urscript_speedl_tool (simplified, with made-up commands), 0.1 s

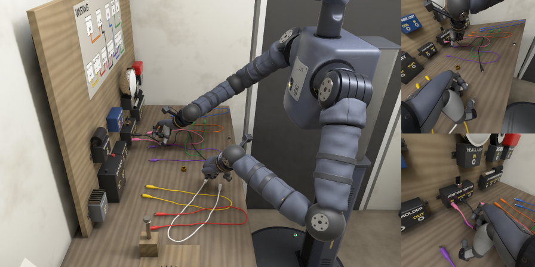R -180 730 1163, -45 86 -26, -50 0 87, 34, tips 16 14 109, 15 83 111, 6 43 74, -10 41 66, -21 39 60. L 79 733 935, 23 94 26, 76 -1 -65, 15, tips 17 -25 107, 17 -68 108, 6 -43 74, -10 -40 66, -21 -39 59. Base. Camera 781, 1 51 86, 100 -1 0

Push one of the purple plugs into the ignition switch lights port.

right: speedl(in_tool([0.002, 0.022, 0.002, 0.00, 0.00, 0.00]), a=5)
right: rq_move(167)
right: set_thumb([0.000, 0.000, 0.000])
right: set_index([0.000, 0.000, 0.000])
right: set_middle([0.000, 0.000, 0.000])
right: set_ring([0.000, 0.000, 0.000])
right: set_little([0.000, 0.000, 0.000])
left: speedl(in_tool([0.000, 0.000, 0.000, 0.00, 0.00, 0.00]), a=5)
left: rq_move(215)
left: set_thumb([0.000, 0.000, 0.000])
left: set_index([0.000, 0.000, 0.000])
left: set_middle([0.000, 0.000, 0.000])
left: set_ring([0.000, 0.000, 0.000])
left: set_little([0.000, 0.000, 0.000])
set_base([0.000, 0.000, 0.00])
